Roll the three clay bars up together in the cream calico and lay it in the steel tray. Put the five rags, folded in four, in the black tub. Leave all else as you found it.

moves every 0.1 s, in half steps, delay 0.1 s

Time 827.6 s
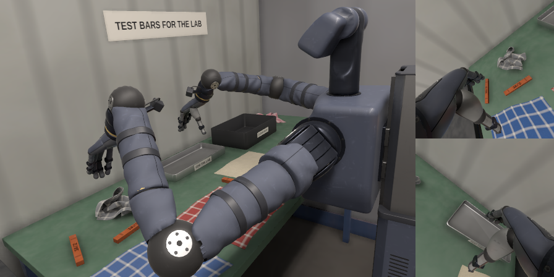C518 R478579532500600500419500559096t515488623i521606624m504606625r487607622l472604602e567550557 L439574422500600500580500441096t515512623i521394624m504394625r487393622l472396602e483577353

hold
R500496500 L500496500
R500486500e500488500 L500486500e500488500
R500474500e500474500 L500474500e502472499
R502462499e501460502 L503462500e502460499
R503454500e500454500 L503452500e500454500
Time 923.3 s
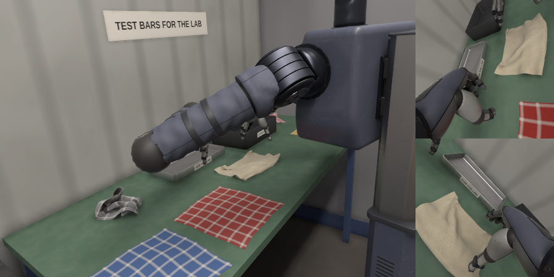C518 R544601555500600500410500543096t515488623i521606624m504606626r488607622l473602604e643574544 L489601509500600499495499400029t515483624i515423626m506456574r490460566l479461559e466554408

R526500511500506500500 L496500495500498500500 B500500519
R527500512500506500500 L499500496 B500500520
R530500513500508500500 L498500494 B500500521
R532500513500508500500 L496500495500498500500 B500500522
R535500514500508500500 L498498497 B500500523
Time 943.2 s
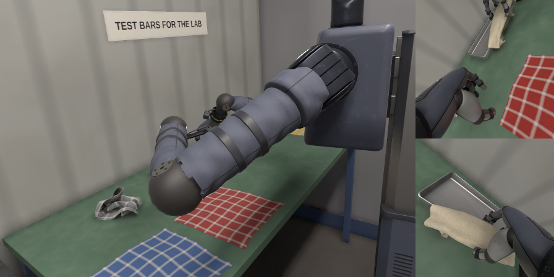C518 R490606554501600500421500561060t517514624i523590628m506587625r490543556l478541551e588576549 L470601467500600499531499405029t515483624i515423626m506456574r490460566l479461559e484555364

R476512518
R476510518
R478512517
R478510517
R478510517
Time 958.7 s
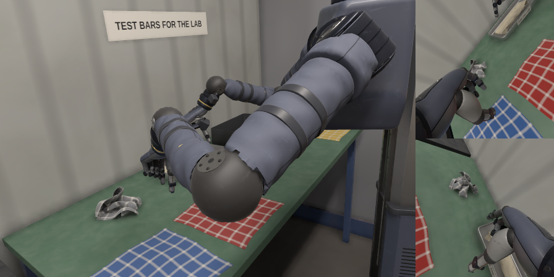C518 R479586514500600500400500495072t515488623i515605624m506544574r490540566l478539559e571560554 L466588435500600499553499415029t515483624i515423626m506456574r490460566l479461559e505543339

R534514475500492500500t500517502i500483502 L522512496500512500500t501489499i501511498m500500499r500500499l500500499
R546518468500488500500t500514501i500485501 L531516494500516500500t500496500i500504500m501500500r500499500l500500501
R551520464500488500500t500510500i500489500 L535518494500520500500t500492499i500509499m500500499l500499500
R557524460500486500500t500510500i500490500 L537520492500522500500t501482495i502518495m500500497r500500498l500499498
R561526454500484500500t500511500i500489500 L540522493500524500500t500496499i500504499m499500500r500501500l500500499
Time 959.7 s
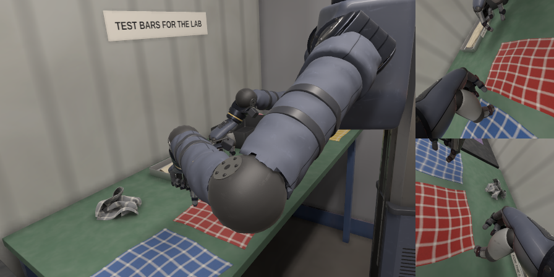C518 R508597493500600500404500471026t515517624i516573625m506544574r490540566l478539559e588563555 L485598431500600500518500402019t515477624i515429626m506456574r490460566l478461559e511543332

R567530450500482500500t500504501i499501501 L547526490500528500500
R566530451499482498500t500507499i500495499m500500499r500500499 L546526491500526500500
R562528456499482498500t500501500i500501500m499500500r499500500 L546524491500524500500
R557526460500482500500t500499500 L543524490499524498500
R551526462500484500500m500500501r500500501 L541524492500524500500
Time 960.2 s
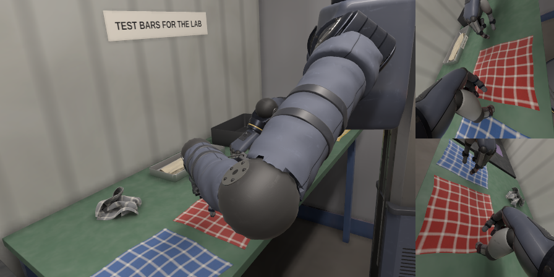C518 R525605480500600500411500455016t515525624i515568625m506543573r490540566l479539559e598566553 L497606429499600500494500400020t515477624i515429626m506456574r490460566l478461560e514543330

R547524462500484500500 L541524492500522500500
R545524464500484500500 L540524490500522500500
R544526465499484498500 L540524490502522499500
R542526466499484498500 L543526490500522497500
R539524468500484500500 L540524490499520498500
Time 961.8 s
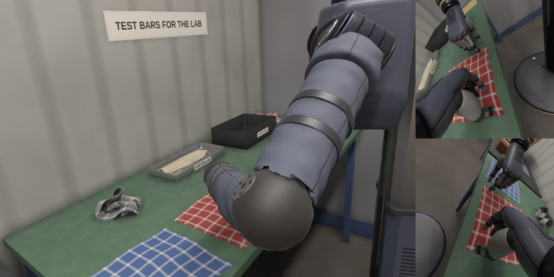C518 R545619463500600500426500433020t515523624i515571625m506543574r490540566l479539559e608570547 L517619424500600500459500409020t515478624i515429626m506456574r490460566l478461560e518547329

R499526496 L502526499
R500522497 L502522499
R502518499 L500518500
R502514499 L500514500
R500510500 L500510500e495498504
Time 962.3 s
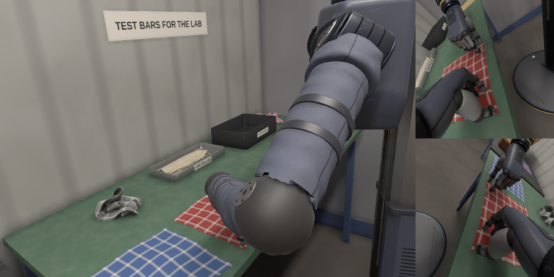C518 R545626462500600500426500433020t515523624i515571625m506543574r490540566l479539559e608571545 L517626424500600500459500409020t515478624i515429626m506456574r490460566l478461560e518550330

R500508500 L499508498
hold
Ri500501500 L500508497i499498500
Rt501506500i500496500 Lt500495500i500504500
R498508501
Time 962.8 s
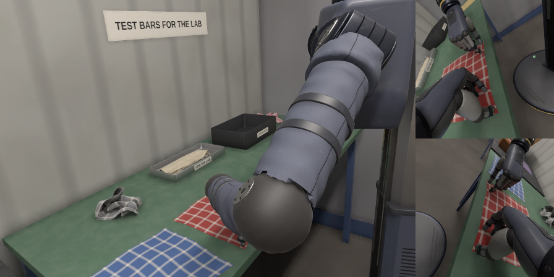C518 R545626462500600500426500433020t515522624i515570625m506543574r490540566l479539559e608571544 L517626424500600501459501409019t515478624i515431625m506456574r490460566l478461560e518549331

Ri500496500 L499508498t500495500i500504500
Rt500505500i500495500 Lt500495500i500505500
Rt500505500i500495500 Li500505500
Ri500494500 Lt500496500i500506500
Rt500505500i500493500 Lt500496500i500502499
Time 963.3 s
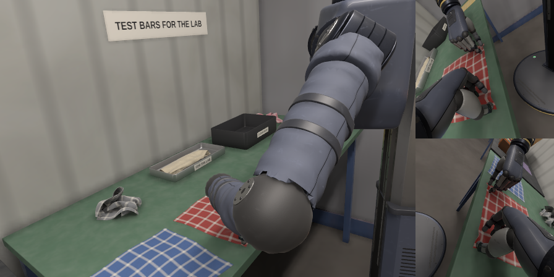C518 R545626462500600500426500433012t515529624i515567626m506543574r490540566l479539559e608571544 L517626424500600501459501409011t515471624i515433626m506457574r490460566l478461560e518549331

Rt500504500i501492500 Lt500496500
Rt500505500i500496499 Lt500496500
Rt500505500 Lt500496500i500501500
Rt500505500 Lt500495500i500501500
Rt501505500 Lt500495500i500501500
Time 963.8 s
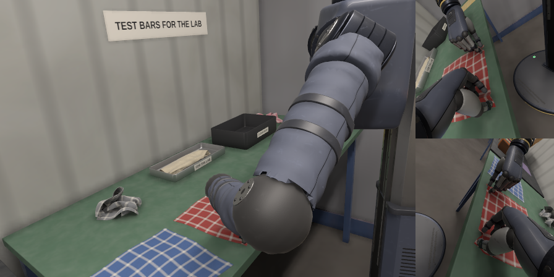C518 R545626462499600499426499433004t514535625i515565626m506544574r490540566l479539559e608571544 L517626424500600501459501409006t515466625i515432626m506456574r490460566l478461560e518549331

Rt500505500 Lt500495500
Rt500505500 Lt500495500
Rt500506500 Lt500495500
Rt501507500 Lt500493500
hold
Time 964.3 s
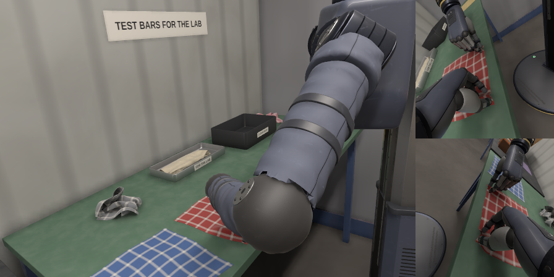C518 R545626462500600500426500433000t514542625i515565626m506544574r490540566l479539559e608571544 L517626424500600501459501409001t514460625i515432626m506456574r490460566l478461560e518549331

Rt501507498i501492498 Lt501494499
Rt503521491i504476492m500500497r500500498l500500498 Lt502485494i502516496m500500499r500500499l501500499
Rt505533483i507465484r500500497 Lt504473488i505529490m500500497r500500497l501500497
Rt505534481i508462481m500500497r500500497l500500497 Lt505467481i507537483
Rm500500497r500500497 Lt503469482m500500497r500500497l501500497
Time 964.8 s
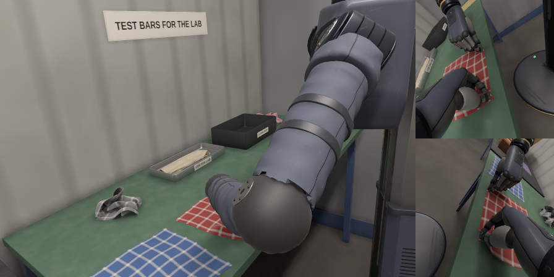C518 R545626462499600499426499433000t515549623i515561626m506544572r490540564l479539558e608571544 L517626424500600501459501409000t517450623i518436625m506456572r490460564l479461558e518550331

Rm500500497r500500497l501501498 Lm500500497r500500497
R498510501m500500497r500500497l501501498 L500508500m500500497r500500497l500500498
R496508501m500500497r500500497l500501498 L500508503m500500497r500500497l500500498
R494508499m500500497l500500498 L500508503m500500497r500500497l500500498
R494508499m500500497r500501497l500500498 L502508503m500500497l500499498
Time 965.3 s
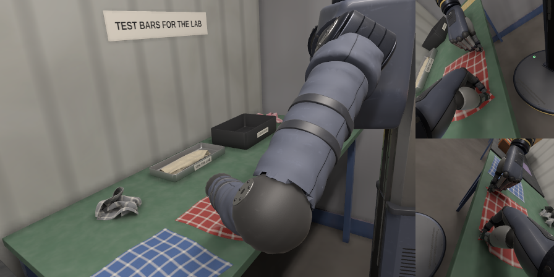C518 R545626461499600500426499433000t515549624i516559625m506544567r490540560l479541554e608572544 L517626425500600501459501409000t516449623i515437625m506456568r490460560l479461554e518550331

R494508499m500500497l500501498 L502508503m500500497r500499498l500499498
R493508498m500500497 L502508503m500500497
R495508496i507467482r499501499l500501499e490504500 L502508503m500500497r500499498l500499499
R496508498m500501498 L501508502m500499498l500499499
R494508499r500501499 L501508502r499499499l500499499
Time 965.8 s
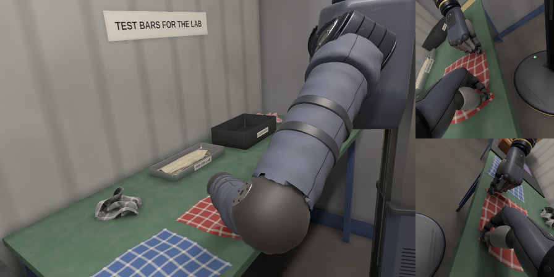C518 R543626460499600500426499433000t515549624i516558625m507545564r490542557l478542552e606573543 L518626426500600501459501409000t517449623i515437625m506455564r490459557l478459552e517551332

Rr500501499
R497508500 L502508499r499498499
hold
hold
hold
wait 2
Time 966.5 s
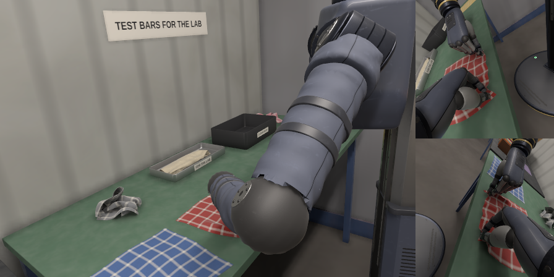C518 R543626460499600500426499433000t515549624i516558625m507546563r490542556l478542551e605573543 L518626427500600501459501409000t517449623i515437625m506455563r490457556l478458551e517551333

Lt503470482
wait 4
R500502503 L498502497
R498496504 L496494495
R498488504 L495488496
R498480504 L496482501
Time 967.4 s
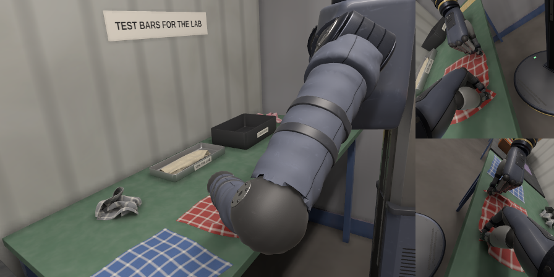C518 R543626460500600500426500433000t514549623i516558625m507546563r490542556l478542551e605573543 L518626427500600500459500409000t518448623i515437625m506455563r490457556l478458551e517551332

R496476505 L495476504
R495476506 L492474503
R492476509 L488474504
R490476510 L488476504
R492480509 L488480504
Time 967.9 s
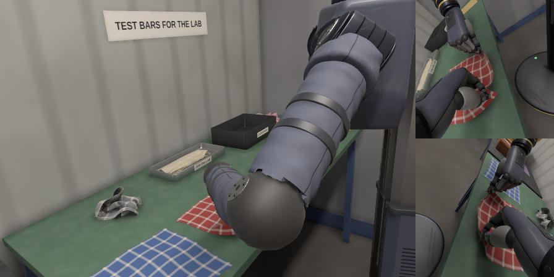C518 R542620462500600500426500433000t514549623i516558625m507546563r490542556l478542551e604572545 L516620427500600500459500409000t518448623i515437625m506455563r490457556l478458551e516549332

R493484508 L491484504
R498490504 L497490502
hold
R500500500 L500500500
hold
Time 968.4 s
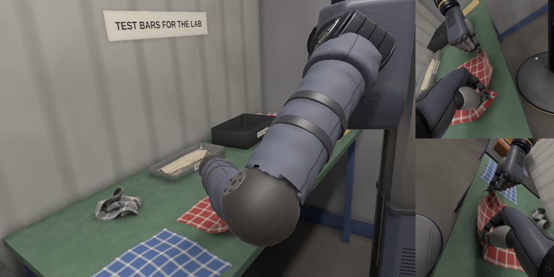C518 R540616463500600500426500433000t514549623i516558625m507546563r490542556l478542551e602571547 L514616428500600500459500409000t518448623i515437625m506455563r490457556l478458551e515547332

hold
hold
R494488509499500498500 L490488503498500497500
R490474520496500495500 L479474506496500495500
R483466530495500494500 L469464508496500495500
R480462533495500494500 L466462511495500494500
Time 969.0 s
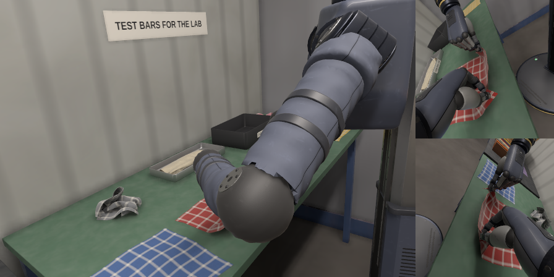C518 R539613466502600499426501433000t514549623i516558625m507546563r490542556l478542551e601569549 L511613429502600499459499409000t518448623i515437625m506455563r490457556l478458551e513547333

R477462532495500494500 L464462515494500492500
R474466532494500492500 L465466516494500492500
R470470530497500492500 L463470518495500494500
R467474530497500492500 L461472522494500495500
R466476531497500492500 L459476526494500495500
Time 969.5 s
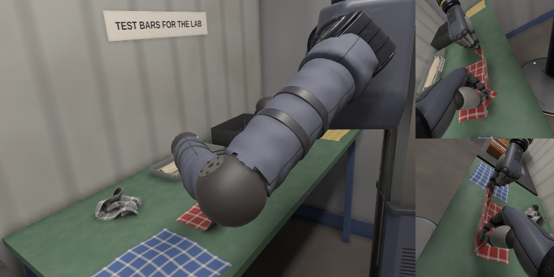C518 R532603474508600494426502433000t513549623i516558625m507546563r490542556l478542551e595561557 L502603433509599494459498409000t518448623i515437625m506455563r490457556l478458551e506545339

R460478533497500492500 L458478527494500495500
R460484533497500492500 L456484525496500495500
R461490532495500494500 L456490525496500495500
R463500530495500494500 L456500525494498495500
R462510533497500492500 L458510527494498495500
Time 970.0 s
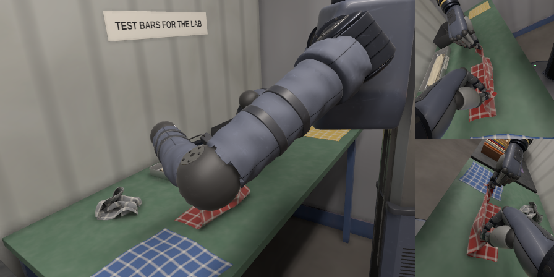C518 R522598482514598489426503433000t513549623i516558625m507546563r490542556l478542551e588556560 L492598441515598490458497409000t518448623i515437625m506455563r490457556l478458551e499545350

R462520533497500492500 L459520526494500495500e479500548
R461526532495500494500 L459526526494500495500
R464530529495500494500 L458528524494500495500
R466530528498500494500 L463530520495500496500
R469534526498500494500 L464532519495500496500
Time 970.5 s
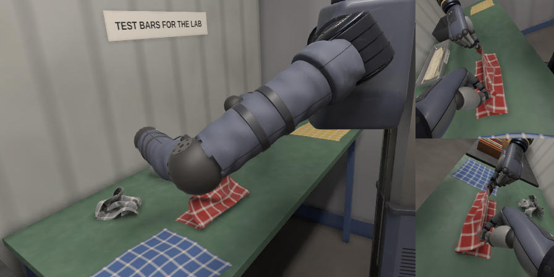C518 R512604489520597485426504433000t513549623i516558625m507546563r490542556l478542551e584555560 L482604449521597486458495409000t518448623i515437625m506455563r490457556l478458551e494546364

R472536526498500494500 L466536518495500496500
R474538525498500494500 L470538517496500498500
R477540522499500496500 L472540516496500498500
R480540520499500496500 L474538512
R485536516 L477536510497498500500
